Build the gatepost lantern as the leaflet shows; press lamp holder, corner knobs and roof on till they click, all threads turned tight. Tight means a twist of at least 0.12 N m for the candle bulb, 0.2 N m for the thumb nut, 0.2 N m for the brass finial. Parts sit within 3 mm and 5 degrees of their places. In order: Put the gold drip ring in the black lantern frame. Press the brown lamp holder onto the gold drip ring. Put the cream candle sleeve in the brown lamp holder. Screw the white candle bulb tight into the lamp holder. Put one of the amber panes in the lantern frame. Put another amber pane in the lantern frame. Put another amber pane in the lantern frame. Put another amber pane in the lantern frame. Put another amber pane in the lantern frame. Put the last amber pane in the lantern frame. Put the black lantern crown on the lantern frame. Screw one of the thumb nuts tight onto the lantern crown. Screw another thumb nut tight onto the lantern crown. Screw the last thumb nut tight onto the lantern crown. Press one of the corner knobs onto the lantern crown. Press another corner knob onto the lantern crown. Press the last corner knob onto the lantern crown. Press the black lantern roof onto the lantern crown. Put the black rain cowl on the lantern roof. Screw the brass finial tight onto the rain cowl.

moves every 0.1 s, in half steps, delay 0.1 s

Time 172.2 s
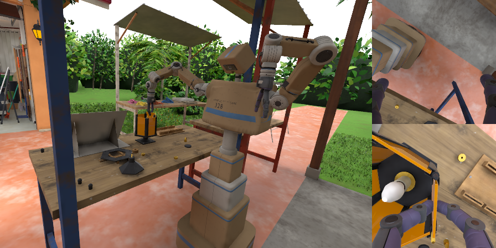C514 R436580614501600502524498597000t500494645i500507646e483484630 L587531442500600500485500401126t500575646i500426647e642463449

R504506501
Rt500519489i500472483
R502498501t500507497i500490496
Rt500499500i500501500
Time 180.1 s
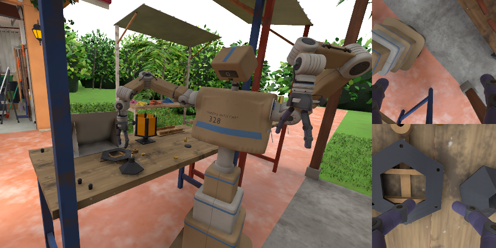C514 R417606502501600500572500431051t500466646i500534647e440510544 L598543398500600500511500401126t500575646i500426647e649475418

hold
R502496501
R502500501
R502516499
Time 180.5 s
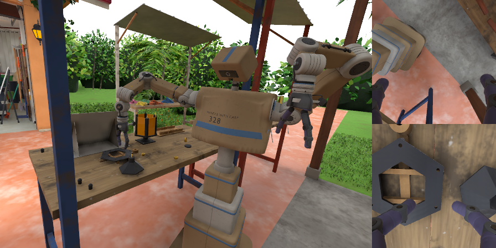C514 R417607502500600500572500431051t500466646i500534647e440510544 L598543398500600500511500401126t500575646i500426647e649475418

R500534500501502502500
R500550500
R502560499
R502556499
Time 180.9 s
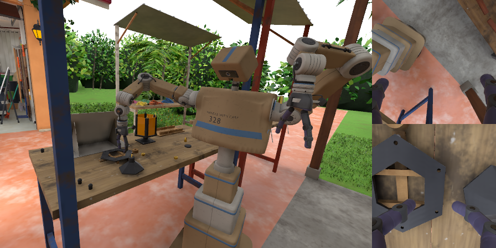C514 R416614502500600501572501430051t500466646i500534647e439513541 L598543398500600500511500401126t500575646i500426647e649475418

R502544501
R502532501
R502520501
R504508501
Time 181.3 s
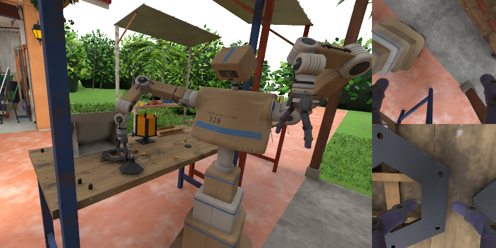C514 R416625502500600501572501430051t500466646i500534647e437518537 L598543398500600500511500401126t500575646i500426647e649475418

hold
R502496501
hold
Rt500505500i500495500
hold
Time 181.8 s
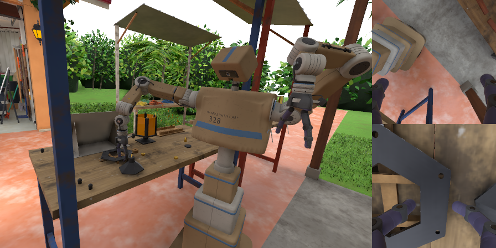C514 R416627502500600500572500430051t500466646i500534647e437518537 L598543398500600500511500401126t500575646i500426647e649475418

Rt500505500i500495500
Rt500505500i500495500
Rt500505500i500495500
Rt500505500i500495500
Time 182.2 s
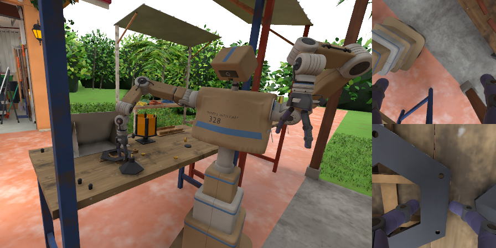C514 R416627502500600500572500430040t500472646i500528647e437518537 L598543398500600500511500401126t500575646i500426647e649475418

Rt500501500i500499500
Rt500513496i500481494
Rt500526489i500463482
Rt500534482i500452471
Rt500533483i500453472
R502494501t500533483i500453472
R502486501
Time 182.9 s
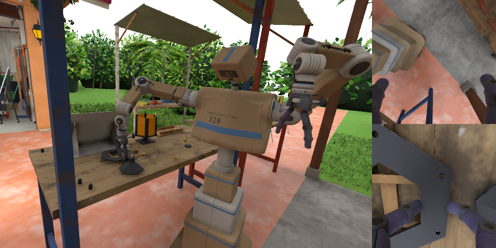C514 R416627502500600500572500430031t500477645i500524646e437518537 L598543398500600500511500401126t500575646i500426647e649475418

R502466499t500533484
R504444499
R505414503501498502500
R503388505501496502500
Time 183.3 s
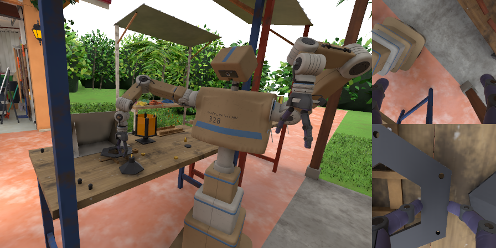C514 R416619502500600500572500431031t500477645i500524646e438516539 L598543398500600500511500401126t500575646i500426647e649475418

R505378511502492501500
R509376518504490501500
R513380528505488503500e536428520
R514384538505488503500e550412516
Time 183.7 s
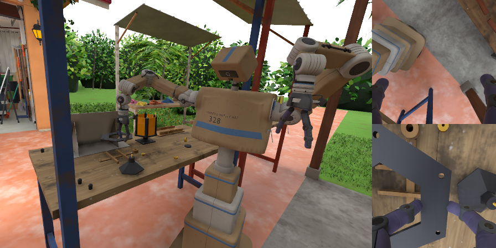C514 R417594504499600500576501435031t500477645i500524646e443506548 L598543398500600500511500401126t500575646i500426647e649475418

R519390551504490501500e561410519
R522394560504490501500e569416526
R526406570505490503500e567438534
R528416575505490503500e566454539
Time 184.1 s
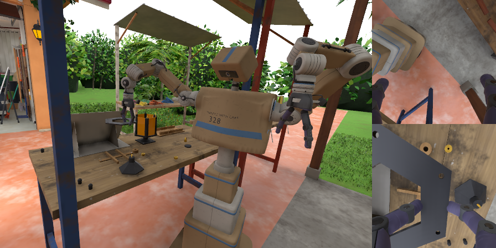C514 R421572516497600501581503442031t500477645i500524646e455489555 L598543398500600500511500401126t500575646i500426647e649475418

R528428575502490501500e563464537
R527440572502490501500
R525454566504492501500
R522468554504494501500
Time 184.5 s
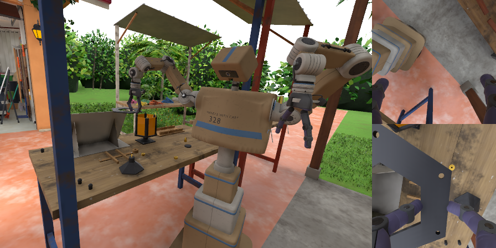C514 R426558531496600501585504448031t500477645i500524646e469482565 L598543398500600500511500401126t500575646i500426647e649475418

R517482543
R512490532502498501500
R506494517
hold
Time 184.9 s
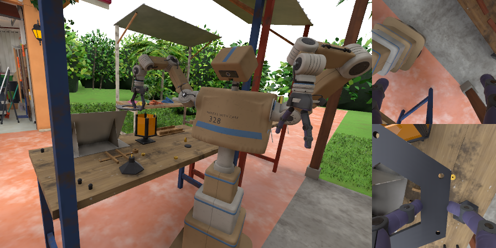C514 R429556540496600502586504450031t500477645i500524646e476480569 L598543398500600500511500401126t500575646i500426647e649475418

hold
hold
hold
B500500499
B495498490
